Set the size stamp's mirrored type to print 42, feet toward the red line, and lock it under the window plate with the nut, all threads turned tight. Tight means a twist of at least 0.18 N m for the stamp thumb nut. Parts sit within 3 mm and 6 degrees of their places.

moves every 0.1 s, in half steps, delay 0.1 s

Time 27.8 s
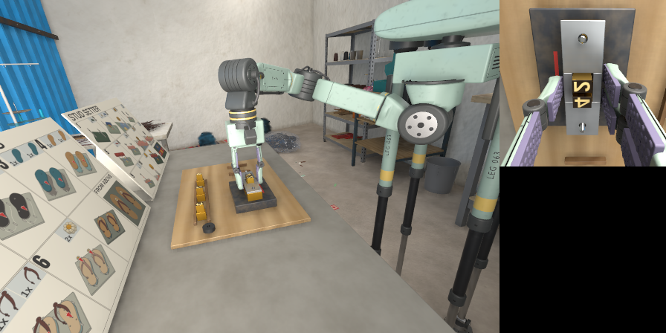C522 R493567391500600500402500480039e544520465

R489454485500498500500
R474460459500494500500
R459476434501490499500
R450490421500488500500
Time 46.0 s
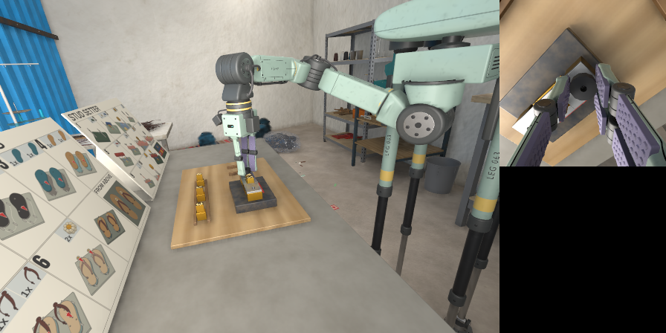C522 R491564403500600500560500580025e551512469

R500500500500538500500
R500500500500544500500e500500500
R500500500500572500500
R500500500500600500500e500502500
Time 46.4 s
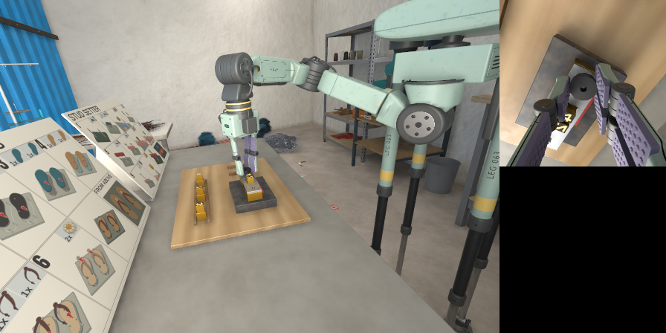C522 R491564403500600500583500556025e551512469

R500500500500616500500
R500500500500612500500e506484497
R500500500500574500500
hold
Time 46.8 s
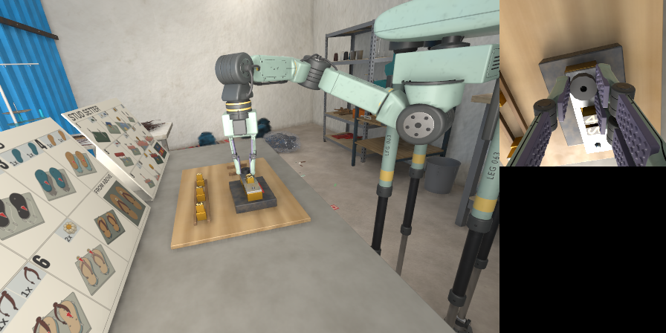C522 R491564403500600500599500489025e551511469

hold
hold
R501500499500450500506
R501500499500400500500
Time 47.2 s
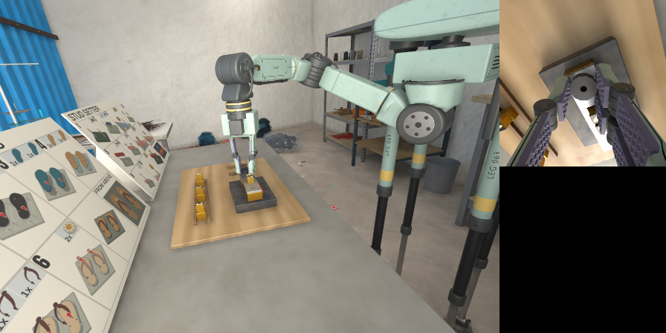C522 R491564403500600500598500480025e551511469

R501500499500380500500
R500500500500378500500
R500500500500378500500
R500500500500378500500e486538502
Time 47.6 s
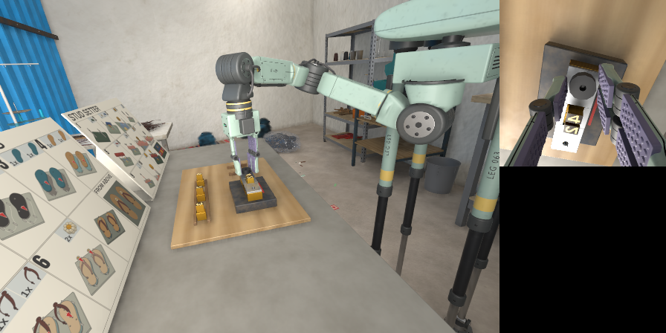C522 R491564403500600500579500562031e549517470

R500502500500376500500
R500502500500376500500e494514500
R500500500500376500500e501496499
R500498500500380500500
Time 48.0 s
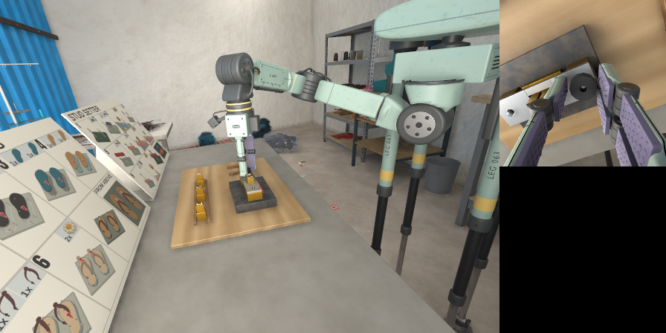C522 R491564403500600500501500600031e548521470

R500500500500380500500e501494499
R500500500500378500500
R501500501500376500500e499506501
R500500500500380500500e501498501
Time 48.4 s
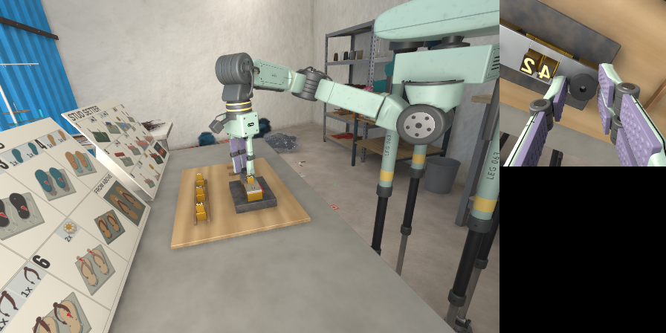C522 R491564403500600500423500563031e547522470

R500500500500378500500
R501500501500378500500e499506501
R500502500500378500500e503492500
R500500500500386500500
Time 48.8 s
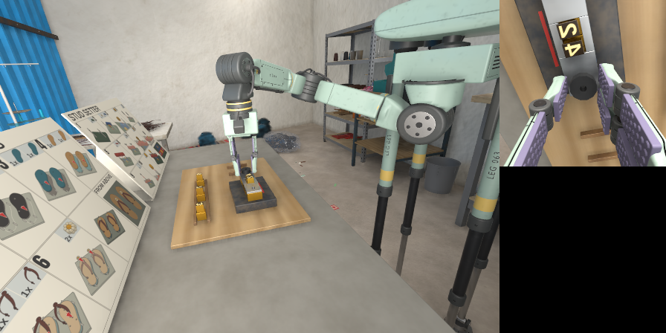C522 R491564403500600500400500491031e547523471

R500498500500428500500
R500500500500470500500
hold
R500500500
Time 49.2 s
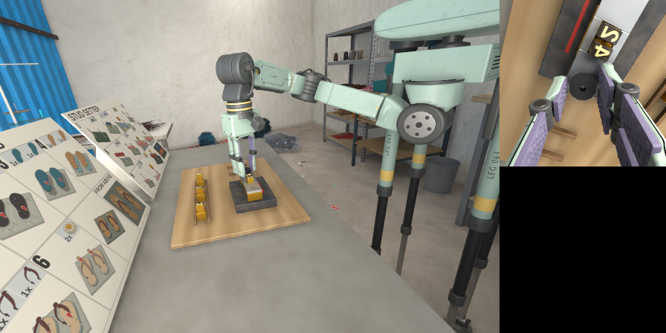C522 R491564403500600500420500440031e547523471

R500500500500504500491
R500500500500512500500
R500500500500528500500
R500500500500564500500
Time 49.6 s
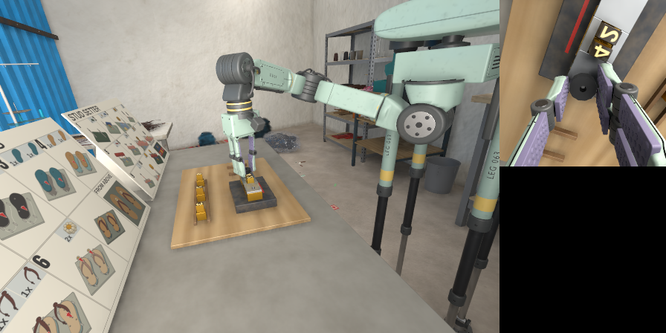C522 R491564403500600500416500445025e547522471

R500500500500598500500
R500500500500616500500
R500500500500618500500
R500500500500620500500
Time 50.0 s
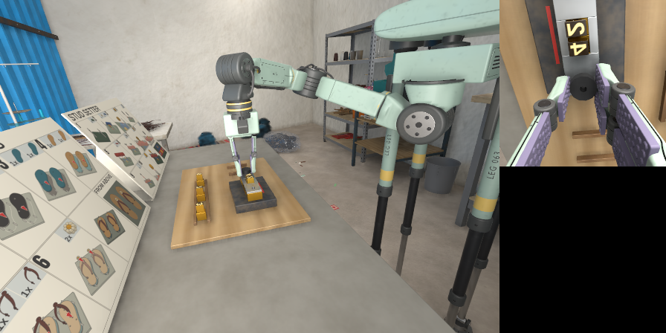C522 R491564403500600500400500501025e549518470

R500500500500616500500
R500500500500586500500
R500500500501558499500e500496497
R500500500501542499500e494512500
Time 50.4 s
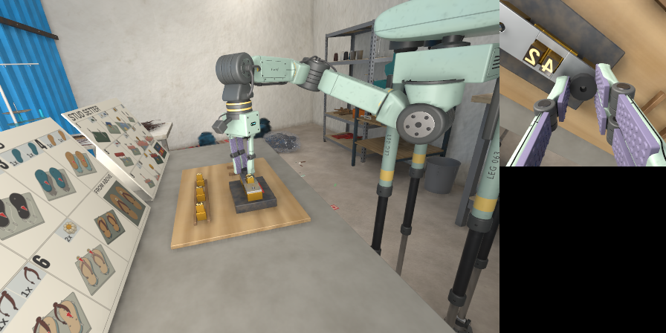C522 R491564403500600500430500571025e551512470

R500500500500540500500
R500500500501538501500
R500500500500544500500
R500500500500572500500e500502500
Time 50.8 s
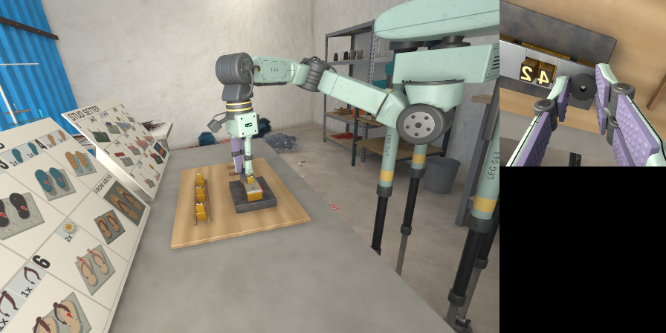C522 R491564402500600500458500591025e551512469

R500500500500602500500e499504501
R500500500500616500500e500500500
R500500500500618500500e500500500
R500500500500618500500e497504500
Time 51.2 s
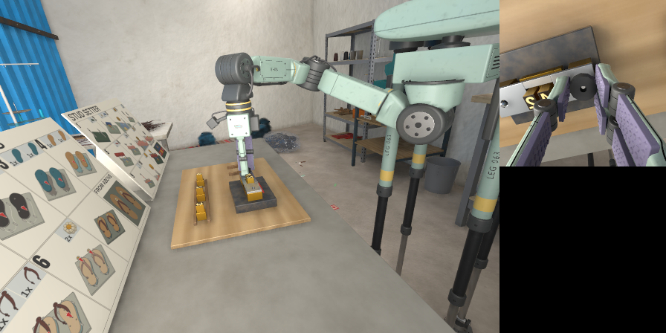C522 R491564403500600500528500596025e551512469

R500500500500620500500e497506500
R500500500500620500500e501496499
R500500500500620500500e499502499
R501500499500620500500
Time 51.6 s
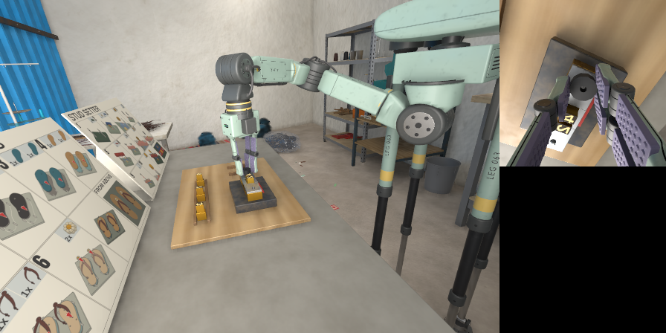C522 R491564403500600500592500539025e551513470

R501500499500610500500e504484496
R501500499500572500500
hold
hold
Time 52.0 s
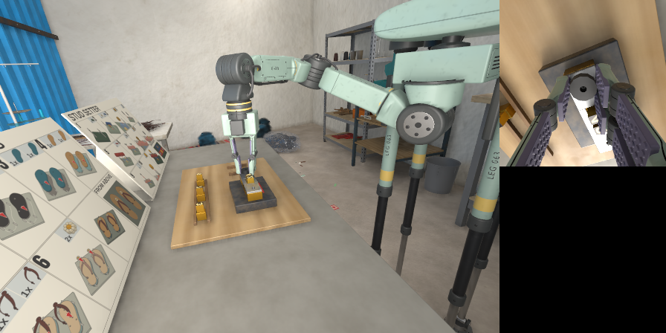C522 R491564403500600500597500477025e552510469

R500500500500500500500
hold
R500500497500492500506
R500500497499450499500
R501500499499404499500
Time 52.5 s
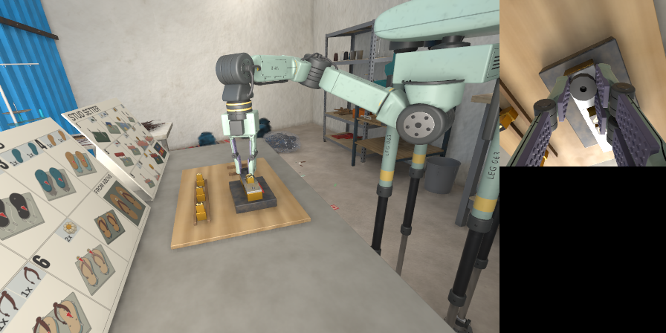C522 R491564403500600500598500483027e551512469

R500500503500382500500
R500500500500378500500
R499500499500376500500
R499500499500376500500
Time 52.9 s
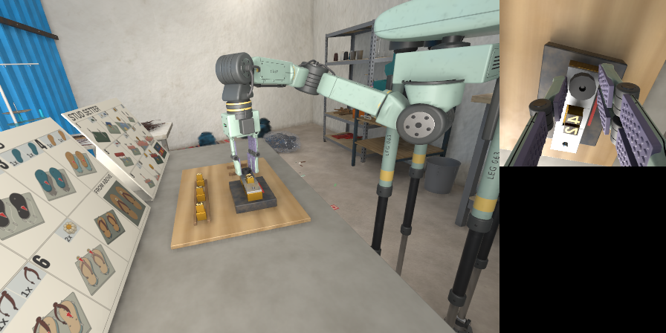C522 R491564403500600500585500553031e549517470

R500502500500378500500
R501502501500380500500e499508501
R501500501500376500500
R500498500500380500500e497508500
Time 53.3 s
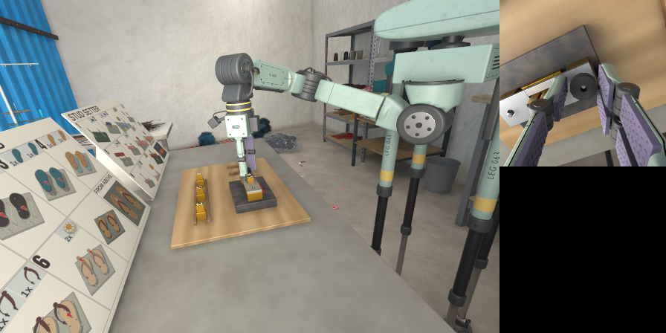C522 R491564403500600500500500600031e547522470

R500500500500380500500e501492499
R500500500500376500500
R501500501500376500500e499508501
R500502500500380500500e503494500
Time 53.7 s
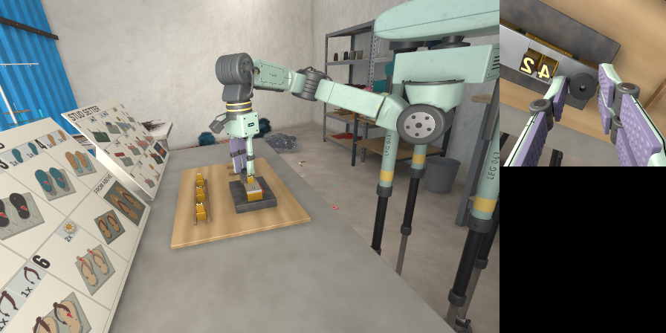C522 R491564403500600500423500564031e547522470

R500500500500378500500
R500498500500380500500e500498500
R500500500499380499500e500498500
R500500500500386500500
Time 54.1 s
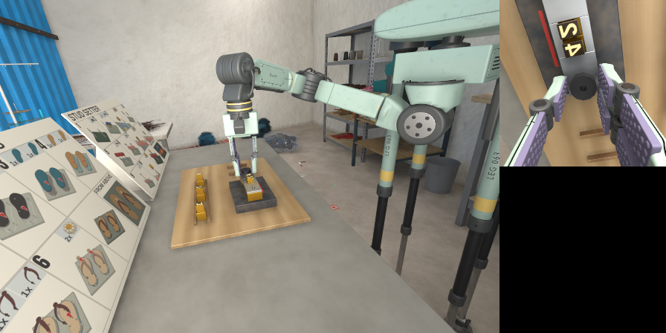C522 R491564403500600500402500479031e547521470

R500500500500428500500
hold
R500500500500496500500
hold
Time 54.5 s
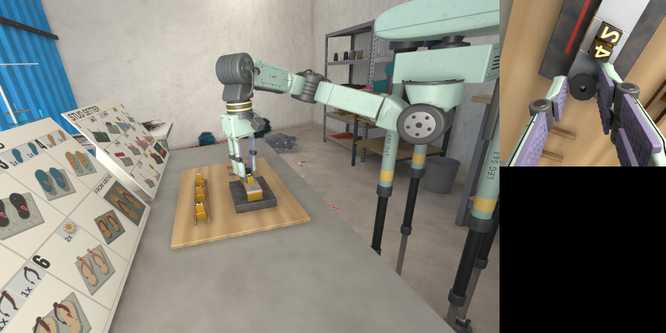C522 R491564403500600500420500440031e547523470

R500500500500502500491
R500500500500512500500
R500500500500528500500
R500500500500564500500
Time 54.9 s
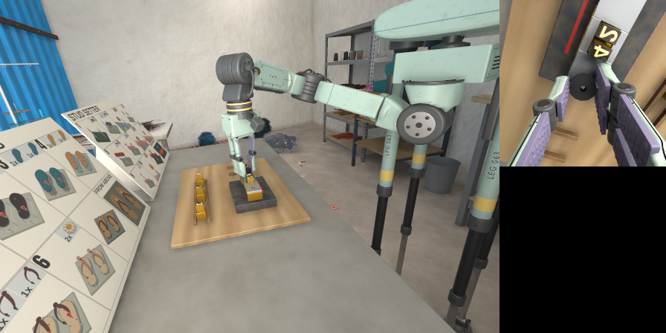C522 R491564403500600500415500448025e547522471

R500500500500598500500
R500500500500616500500
R500500500500612500500
R500500500500586500500
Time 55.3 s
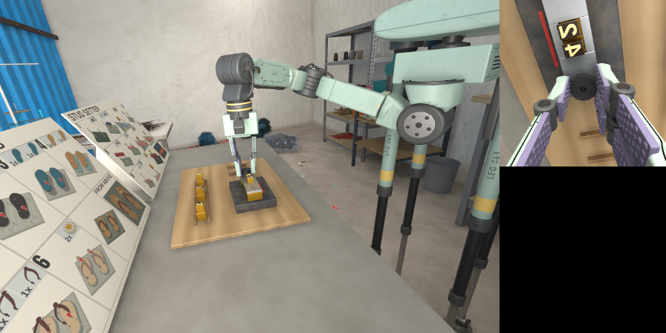C522 R491564403500600500401500512025e549519470

R500500500500558500500
R500500500500544500500
R500500500501540499500e506480495
R500500500501538499500
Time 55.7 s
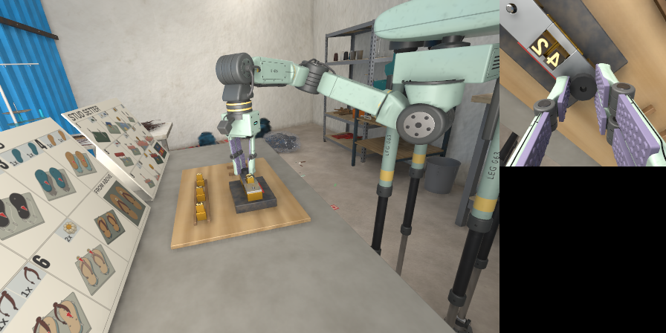C522 R491564403500600500417500556025e550514470

R500500500500544500500
R500500500501572501500e499506501
R500500500501602501500
R500500500500616500500e499506501
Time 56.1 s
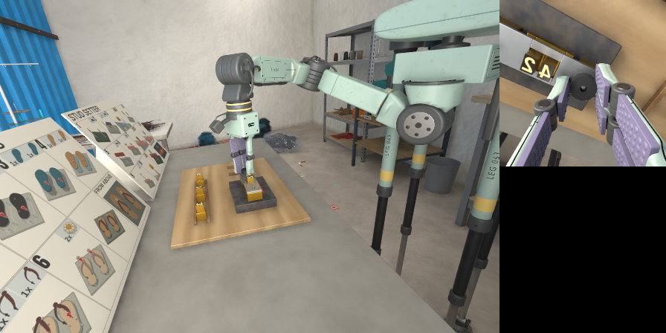C522 R491564402500600500455500589025e551512469

R500500500500612500500e499504501
R500500500500586500500
R500500500500558500500
R500500500500544500500e500498500
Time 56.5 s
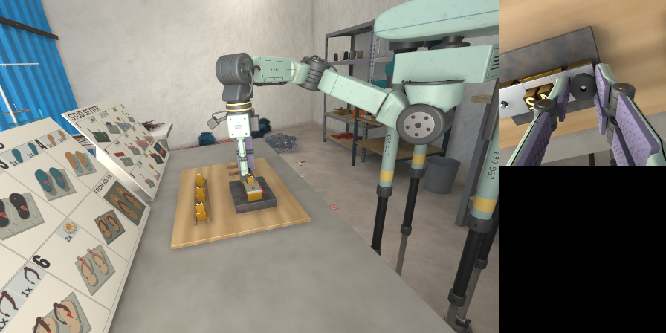C522 R491564403500600500518500598025e551511469

R500500500500540500500e494516503
R500500500500538500500
R500500500500544500500e500500500
R500500500500572500500
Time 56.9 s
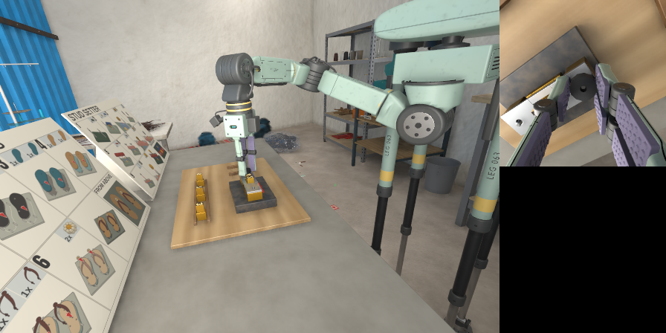C522 R491564403500600500546500589025e551513469

R500500500500600500500e499504501
R500500500500616500500
R500500500500620500500e497506500
R500500500500622500500e500500500
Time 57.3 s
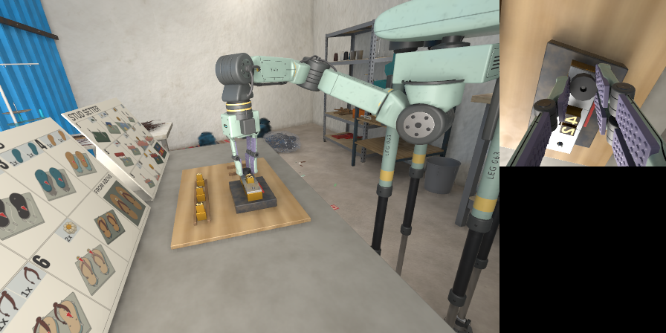C522 R491564403500600500591500540025e551512469

R500500500500612500500
R501500499500570500500
R501500499500526500500
hold
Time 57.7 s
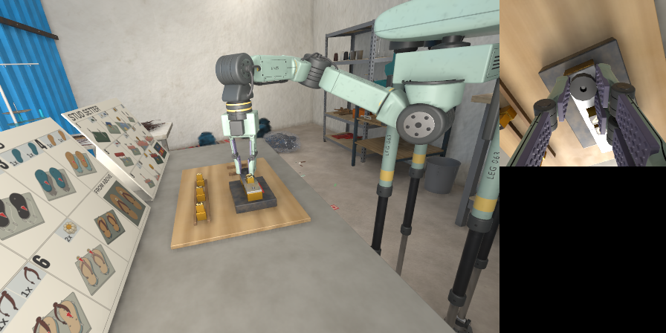C522 R491564403500600501597500477025e552510469

hold
R500500500500450500510
R499500499499400499506
R500500500499378499500
